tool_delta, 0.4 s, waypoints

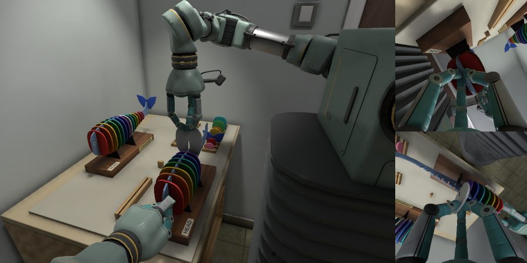R -24 231 513, 3 100 0, -28 1 -96, 0, tips 0 -10 146, 5 4 145, -5 4 145. L -64 357 351, 28 36 89, -95 1 30, 0, tips 0 12 145, 5 -2 145, -5 -2 145. Base. Camera 472, 1 43 90, 100 -1 0

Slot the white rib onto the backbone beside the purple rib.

R499499540500500500521t500522486i476485479m524485479 L500500500500500500525t500478486i473515475m527515475 B500500500
